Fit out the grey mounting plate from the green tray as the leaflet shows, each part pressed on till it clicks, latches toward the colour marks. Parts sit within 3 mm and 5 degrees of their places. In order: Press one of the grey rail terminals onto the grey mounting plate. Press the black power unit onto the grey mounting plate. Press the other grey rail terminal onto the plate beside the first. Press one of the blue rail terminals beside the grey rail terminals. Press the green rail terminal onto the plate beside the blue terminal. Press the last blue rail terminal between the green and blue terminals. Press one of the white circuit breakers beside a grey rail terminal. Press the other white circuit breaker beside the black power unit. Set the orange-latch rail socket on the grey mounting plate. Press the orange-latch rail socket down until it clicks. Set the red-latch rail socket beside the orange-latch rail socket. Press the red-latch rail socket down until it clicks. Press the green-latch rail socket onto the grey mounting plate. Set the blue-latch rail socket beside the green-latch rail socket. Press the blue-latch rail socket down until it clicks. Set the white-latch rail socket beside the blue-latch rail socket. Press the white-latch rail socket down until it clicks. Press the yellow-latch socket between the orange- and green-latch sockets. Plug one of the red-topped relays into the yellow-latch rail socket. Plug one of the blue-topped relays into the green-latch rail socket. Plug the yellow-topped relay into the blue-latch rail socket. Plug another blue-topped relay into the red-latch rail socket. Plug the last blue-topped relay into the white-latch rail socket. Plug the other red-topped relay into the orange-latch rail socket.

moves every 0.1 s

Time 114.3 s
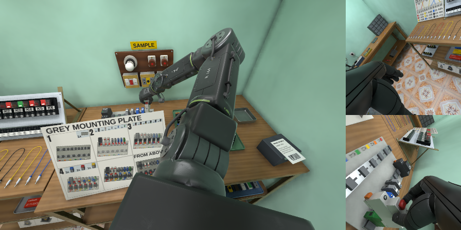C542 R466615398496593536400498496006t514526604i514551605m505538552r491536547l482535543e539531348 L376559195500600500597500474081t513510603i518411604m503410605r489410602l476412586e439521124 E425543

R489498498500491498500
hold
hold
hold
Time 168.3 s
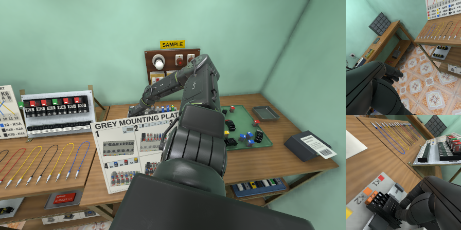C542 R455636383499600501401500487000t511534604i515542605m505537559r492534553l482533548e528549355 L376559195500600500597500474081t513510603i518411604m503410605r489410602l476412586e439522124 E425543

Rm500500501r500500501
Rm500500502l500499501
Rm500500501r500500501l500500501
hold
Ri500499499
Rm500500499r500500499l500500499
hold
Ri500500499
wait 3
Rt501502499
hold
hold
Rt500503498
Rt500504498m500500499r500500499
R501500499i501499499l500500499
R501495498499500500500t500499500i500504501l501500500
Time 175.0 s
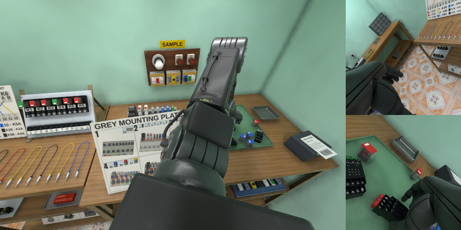C542 R589639383500600500599500511027t513512605i513567606m505537562r492534555l482533550e542533347 L376559195500600500597500474081t513510603i518411604m503410605r489410602l476412586e438521124 E425543

R500503499
hold
hold
hold
Rt500503500i500497500
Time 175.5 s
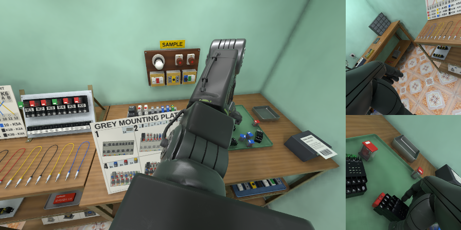C542 R589641383500600500599500511027t513512605i513567606m505537562r492534555l482533550e542533347 L376559195500600500597500474081t513510603i518411604m503410605r489410602l476412586e438521124 E425543

Rt500505500i500495500
Ri500495500
Rt500505500i500494500
Rt500505500i500493500
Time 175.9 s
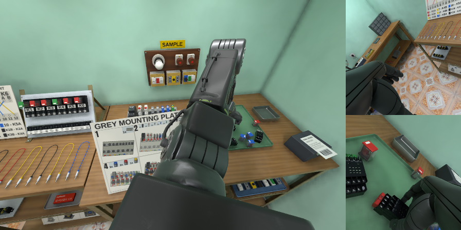C542 R589641383500600500599500511020t513517605i513561606m505537562r492534555l482533550e542533347 L376559195500600500597500474081t513510603i518411604m503410605r489410602l476412586e438521124 E425543

Rt500505500i500494500
Rt500505500i500495500
Rt500510498i501488497m500500499r500500499l500500499
Rt501521493i503478492m500500497r500500497l500500498
Rt503530488i505470486
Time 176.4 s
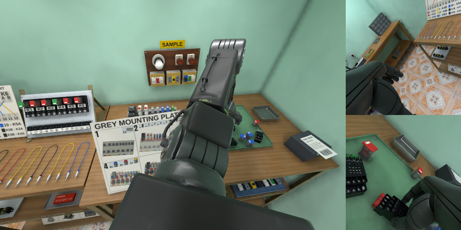C542 R589641383500600500599500511014t513520605i512556605m505537561r492534554l482533549e542533347 L376559195500600500597500474081t513510603i518411604m503410605r489410602l476412586e438521124 E425543

R501498499i505472487m500500497l501500498
R501493499t503531488i505471487m500500497r500500498l501501498
R500485499r500500498
R499475499m500500497r500500498l500500498
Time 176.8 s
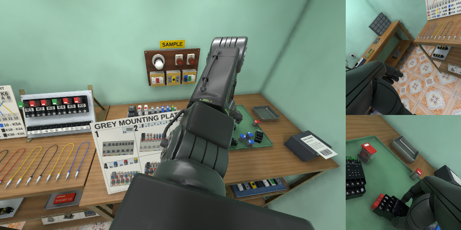C542 R589639383500600500599500511013t512521605i514556605m505537558r492534551l483534547e542532347 L376559195500600500597500474081t513510603i518411604m503410605r489410602l476412586e438521124 E425543

R497466499500503500500
R490460498500512500500t505531488m500500498r500500498l500500498
R481458498500522501500m500500498r500500498
R472463497500531501500
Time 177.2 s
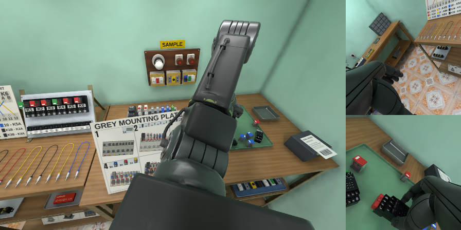C542 R585626383500600501600500497013t512521605i514556605m505537555r492534549l482534544e544523343 L376559195500600500597500474081t513510603i518411604m503410605r489410602l476412586e438521124 E425543

R466470497500536501500
R463478497499538501500t505531487i504471487m500501498r500501499l500501499e499496499
R461484497499539501500
R460489497499539501500
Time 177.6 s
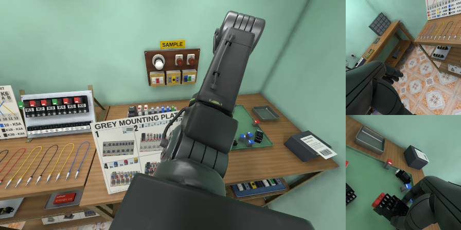C542 R573619382500600501590500456014t514521605i512556605m505538553r492535548l482535543e543519341 L376560195500600500597500474081t513510603i518411604m503410605r489410602l476412586e438521124 E425543

R460491497499539501500
R459493497499539501500r499501499
R458495498500540501500e483510512
R457497497500540501500t502530488e476509514
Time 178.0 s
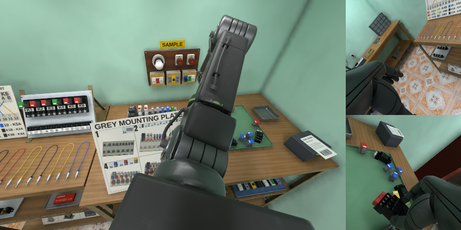C542 R560617382500600501563501423014t515521605i512556605m505538552r491535547l482535543e541522344 L376560195500600500597500474081t513510603i518411604m503410605r489410602l476412586e438521124 E425543

R456498498500540501500e470507514
R454499497499540501500e474508512
R453500497499540501500e482508509
R452500497500540501500e485506507
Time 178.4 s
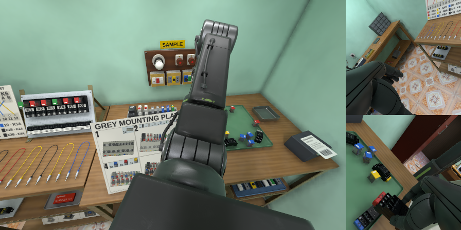C542 R546617381501600501524500403014t515521605i512556605m505538552r491535547l482535543e532524348 L376560195500600500597500474081t513510603i518411604m503410605r489410602l476412586e439522124 E425543

R451500497500539501500t501530488r500501499e485504506
R449499497500539501500
R447499497500540501500
R445499497500540501500
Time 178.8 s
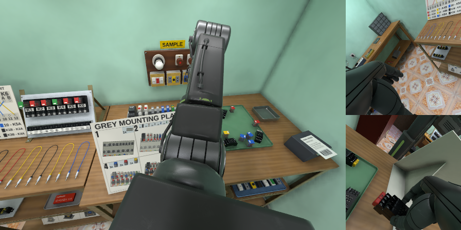C542 R529617381501600501481501402014t514521605i512556605m505538552r491536547l482535543e528524349 L376560195500600500597500474081t513510603i518411604m503410605r489410602l476412586e439521124 E425543

R442499497500540501500
R439499496499540502500
R436499496499540502500
R433499496500540502500t500530488i506470487
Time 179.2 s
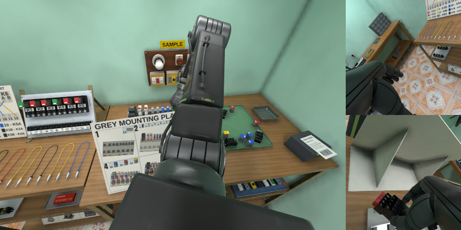C542 R509617380501600500442501419014t514521605i512556605m505538552r491536547l482535543e527522348 L376559195500600500597500474081t513510603i518411604m503410605r489410602l476412586e438521124 E425543

R430498496500539501500
R427498496500537501500
R427498495500535501500
R426499495500532501500
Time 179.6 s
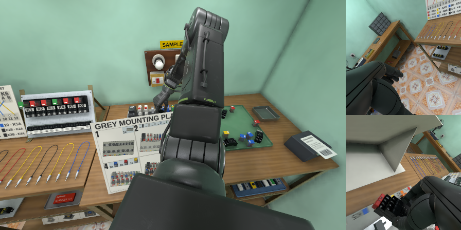C542 R486616379501600500415501448013t511522604i512557606m505538552r491536547l482535543e524519347 L376560195500600500597500474081t513510603i518411604m503410605r489410602l476412586e439521124 E425543

R426500495500529501500
R426502496500526502500
R427505496500523502500
R428512496500520502500
